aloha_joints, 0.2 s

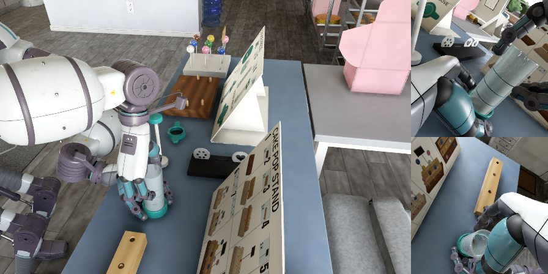R joints -11 124 48 102 104 -96 151, 707 -398 120, 15 34 -93, -40 -84 -37, 53, tips 18 17 153, 35 90 155, 9 91 154. L joints 106 -3 -89 99 3 -90 157, 706 -389 16, 52 -71 -47, -81 -59 0, 39, tips 22 -17 153, 22 -97 155, 9 -56 79. Torso joints 290. Base. Camera 805 -954 667, 5 79 -61, 100 -8 -1
[1.851, -0.059, -1.560, 1.725, 0.049, -1.569, 2.741, 0.33, 0.022, -0.017, 0.153, 0.022, -0.097, 0.155, 0.009, -0.056, 0.079, -0.193, 2.160, 0.843, 1.777, 1.817, -1.669, 2.631, 0.44, 0.018, 0.017, 0.153, 0.035, 0.090, 0.155, 0.009, 0.091, 0.154, 0.290, 0.000, 0.000, 0.000]

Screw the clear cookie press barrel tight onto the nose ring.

[1.851, -0.061, -1.561, 1.722, 0.049, -1.572, 2.741, 0.36, 0.022, -0.013, 0.153, 0.022, -0.101, 0.155, 0.009, -0.056, 0.079, -0.195, 2.160, 0.843, 1.775, 1.820, -1.668, 2.632, 0.50, 0.018, 0.013, 0.153, 0.035, 0.095, 0.155, 0.009, 0.096, 0.154, 0.290, 0.000, 0.000, 0.000]
